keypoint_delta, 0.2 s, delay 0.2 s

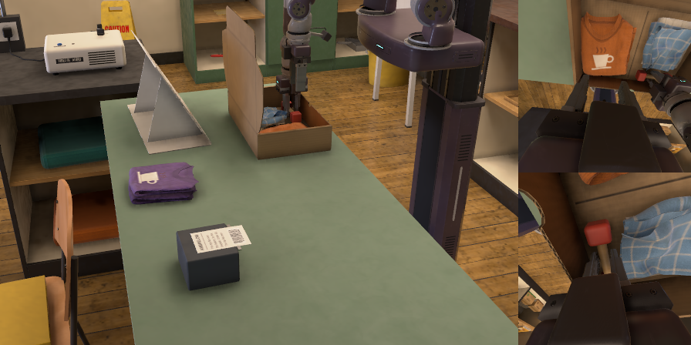R 99 793 1946, -1 100 0, -96 -1 -26, 23. L 106 626 1753, 0 100 -1, -21 1 98, 56. Base. Camera 815, 0 47 89, 100 1 0

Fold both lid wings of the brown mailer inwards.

R499492500501500501501500501 L500500500
